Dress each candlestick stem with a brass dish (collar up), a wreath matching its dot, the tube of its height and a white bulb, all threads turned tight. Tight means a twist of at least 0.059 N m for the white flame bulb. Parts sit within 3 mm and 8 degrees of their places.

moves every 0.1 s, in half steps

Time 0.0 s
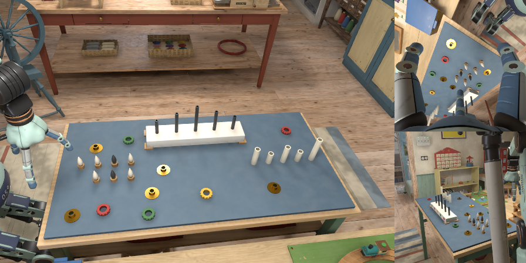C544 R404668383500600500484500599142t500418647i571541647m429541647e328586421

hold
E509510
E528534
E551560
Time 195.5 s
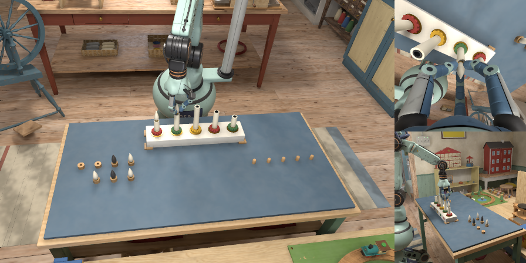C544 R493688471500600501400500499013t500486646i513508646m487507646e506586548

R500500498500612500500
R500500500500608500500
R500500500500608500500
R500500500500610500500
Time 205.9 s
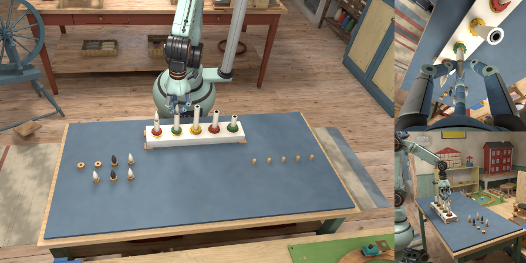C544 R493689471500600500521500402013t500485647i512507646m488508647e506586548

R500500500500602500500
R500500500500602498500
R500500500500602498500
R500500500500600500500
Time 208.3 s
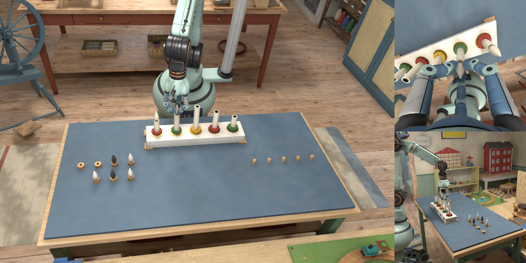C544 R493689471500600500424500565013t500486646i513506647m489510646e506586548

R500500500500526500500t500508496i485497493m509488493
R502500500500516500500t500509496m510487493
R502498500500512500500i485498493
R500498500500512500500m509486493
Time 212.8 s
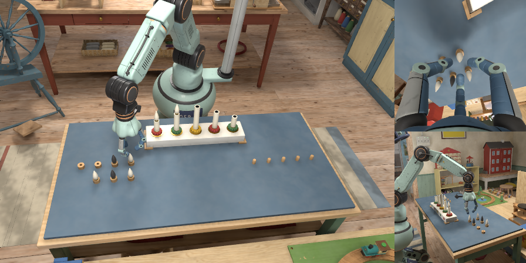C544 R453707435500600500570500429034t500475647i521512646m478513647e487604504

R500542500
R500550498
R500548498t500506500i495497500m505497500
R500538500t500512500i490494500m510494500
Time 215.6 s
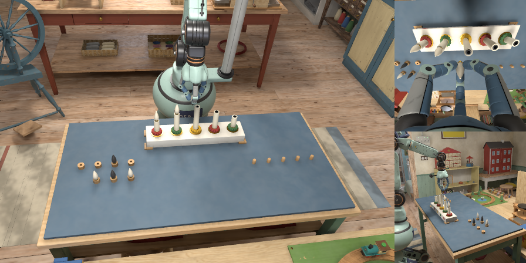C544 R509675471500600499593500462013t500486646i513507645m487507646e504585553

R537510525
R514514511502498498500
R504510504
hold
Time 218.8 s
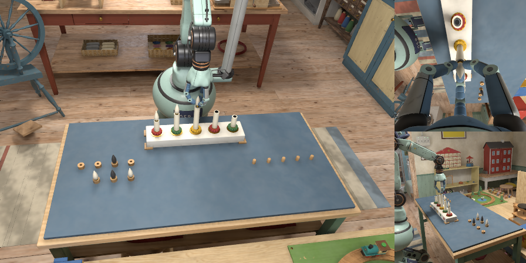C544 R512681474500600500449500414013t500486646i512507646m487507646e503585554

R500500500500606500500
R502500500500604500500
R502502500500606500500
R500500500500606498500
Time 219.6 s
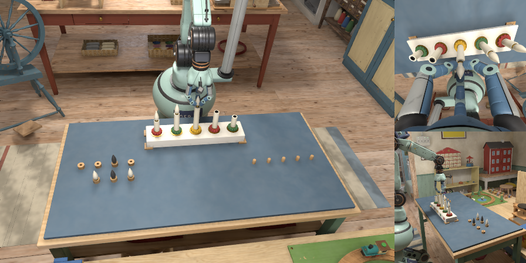C544 R512681474500600500417500556013t500486646i513507646m487508646e503585554

R500500500500606500500
R500500500500598500500t500506497i492495496m507494496
R500500500500558500500t500502499i497499499m503498499
R500500500500516500500t500499500i501501500m499501500
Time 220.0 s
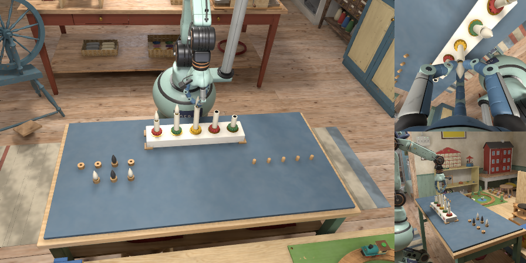C544 R512681474500600500469500595014t500485646i513506646m487508646e503585555

R500500500500492500500t500497500i503502500m497502500
R500502500500474500500
R500502500500438500500
R500500500500404500500t500499500i501501500m498501500
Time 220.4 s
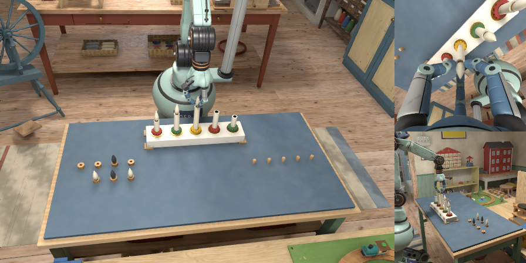C544 R512681474500600500447500585020t500482646i516508646m485509646e503585554

R500500500500388500500t500498500i501501500
R500500500500386500500i501501500
R500500500500384500500m499500500
R500500500500384500500
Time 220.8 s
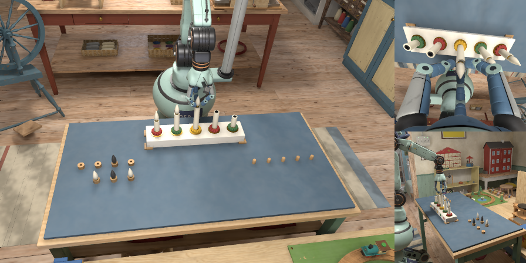C544 R512681474500600501401500515023t500481646i517509646m483510646e503585554

R500500500498384500500
R500500500498386500500i500501500
R500500500500386500500
R500500500500386500500
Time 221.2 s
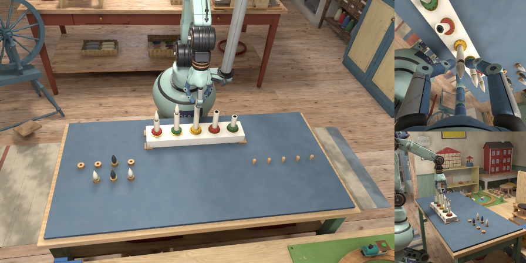C544 R512681474500600500426500433023t500480646i517510646m483510646e503585554

R500500500500386500500
R500500500500386500500
R500500500500384500500
R500500500500384500500
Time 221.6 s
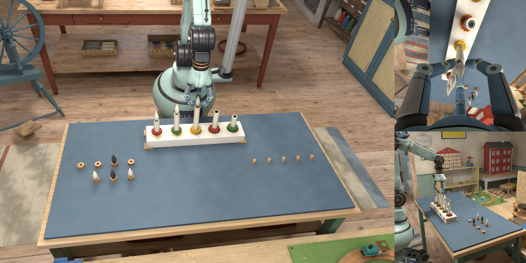C544 R512681474500600500493500400023t500480646i517510646m483510646e503585554

R500500500500386502500
R500500500500386502500
R500500500500384500500
R500500500500386500500
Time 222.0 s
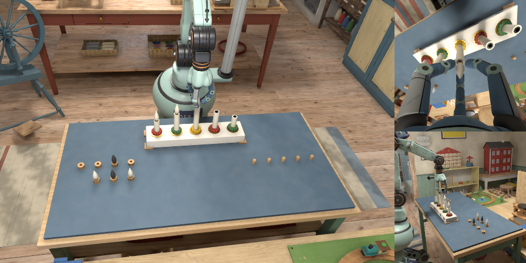C544 R512681474500600500579500439023t500480646i517510646m483510646e503585554

R500500500500384500500
R500500500500386500500
R500500500500386500500
R500500500500384500500
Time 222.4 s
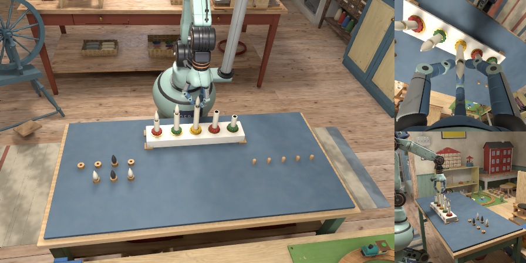C544 R512681474500600501598500521023t500480646i517510646m483510646e503585554

R500500500500384500500
R500500500498386500500
R500500500498386500500
R500500500500392500500t500504500i497498500m504498500
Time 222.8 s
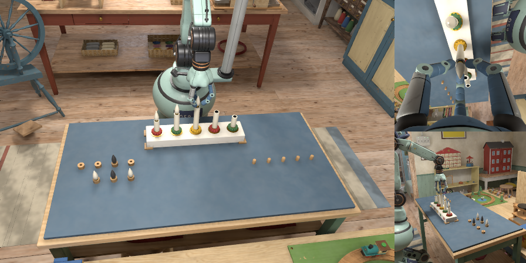C544 R512681474500600500545500589023t500480646i517510646m483510646e503585555

R500500500500424500500
R500500500500460500500i497498500m504498500
R500500500500484500500t500504500i496498500m504498500
Rt500499500m504498500
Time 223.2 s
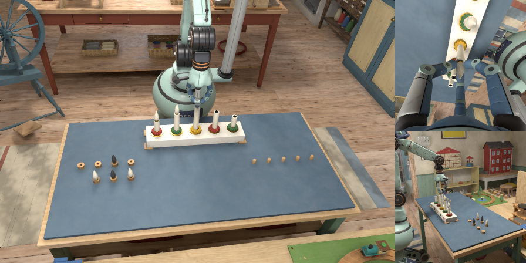C544 R512681474500600500509500600017t500484646i514508646m486508647e503585554

Rt500500499i499499500m501499500
R500500500t500504498i495497497m505497497
R500500500500508500500t500508497i490494494m510494494
R500500500500546500500t500509496i488493493m512493492
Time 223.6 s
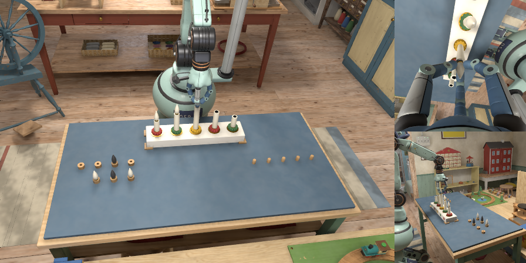C544 R512681474500600500515500599013t500485646i513507646m488507646e503585554

R500500500500588500500m512493493
R500498500500608500500i489494494m511493494
R500498500500610500500
R500498500500610500500
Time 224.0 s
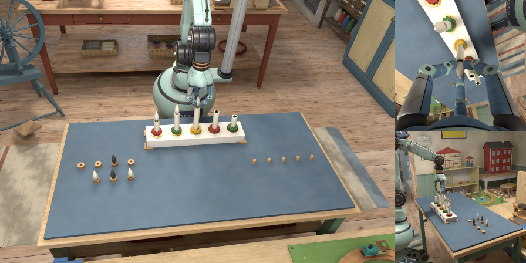C544 R512681474500600500582500557013t500485646i513507646m488507646e503585554

R500498500500610500500
R500498500500610500500
R500498500500610500500
R500498500500610498500
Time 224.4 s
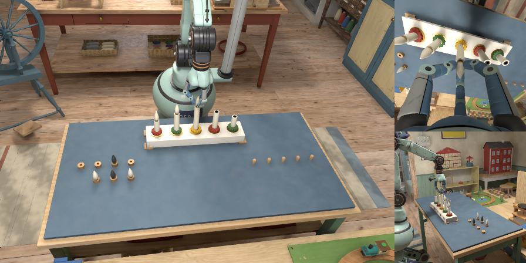C544 R512681474499600500597500478013t500485646i513507646m488507646e503585554

R500498502500612498500
R500498502502612500500
R500498500502610500500
R500498500500610500500
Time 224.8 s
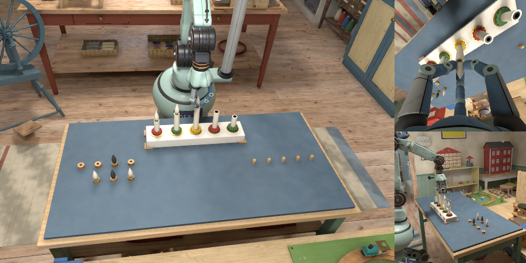C544 R512681474500600500548501412013t500485646i513507646m488507646e503585554

R502498502500610500500
R502498502500612498500
R502498500500610498500
R502498500500612500500
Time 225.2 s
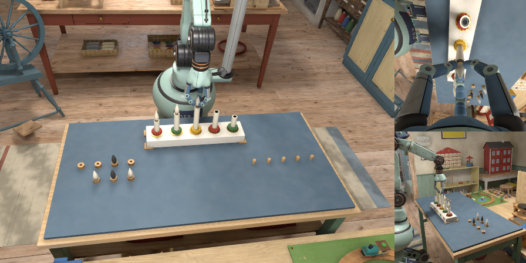C544 R512681474500600500477500403013t500485646i512507646m488507646e503585554

R502498500500610500500
R502498500500608500500
R502498500500610500500
R502498500500610500500
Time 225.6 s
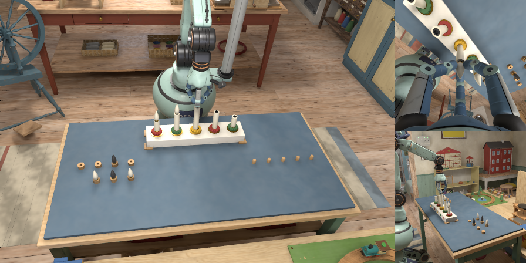C544 R512681474500600501407500463013t500485646i513507646m488507646e503585554

R502498500500612498500
R502498500498610498500
R502498500500608500500
R502498500500610500500
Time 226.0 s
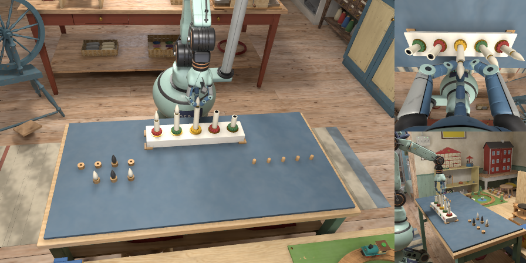C544 R512681474500600500410500544013t500485645i513507646m488507646e503585554

R502498498500610500500
R500498500500610500500t500508496i489495494
R500498498500602500500t500506497i491496496m508495495
R500498498500562500500t500502499i497499499m503498499
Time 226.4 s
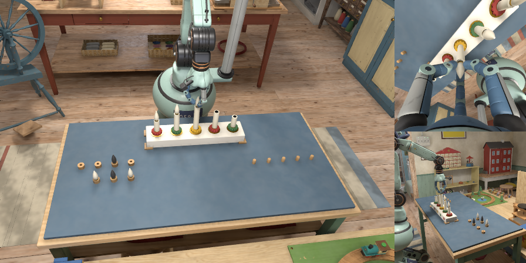C544 R512681474500600500466500594013t500485645i513508646m488508646e503585554

R500498500500516500500t500499500i501500500m499501500
R500498500500490500500t500497500i503501500m497501500
R500500500500474500500t500497500
R500500500500440500500
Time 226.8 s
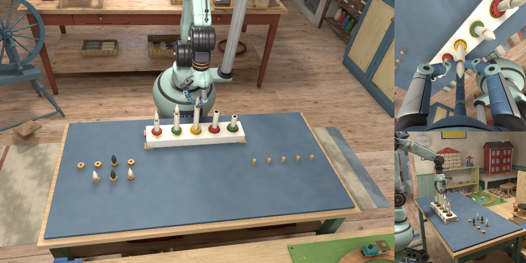C544 R512681474500600500454500589019t500482646i515509646m485509647e503585554

R500500500500404500500i501501500m498502500
R500500500500388500500i501501500m498501500
R500500500498386500500t500499501i501501500m498501500
R500500500498386500500
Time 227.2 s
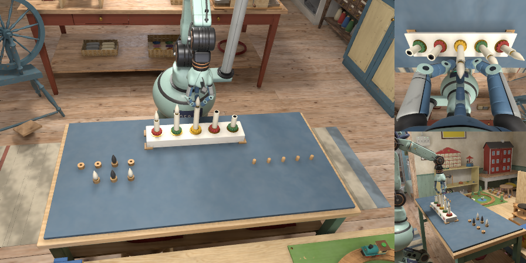C544 R512681474500600500403500525022t500481646i516510646m483510647e503585554

R500500500500384500500i501500500
R500500500500386502500
R500500500500386500500
R500500500500384500500
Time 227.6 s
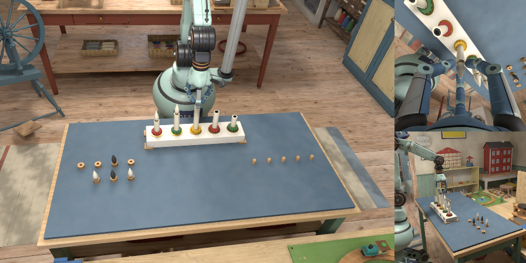C544 R512681474500600500413500451023t500480647i517510646m483510647e503585554

R500500500500384500500
R500500500500386500500
R500500500500384500500
R500500500500386500500
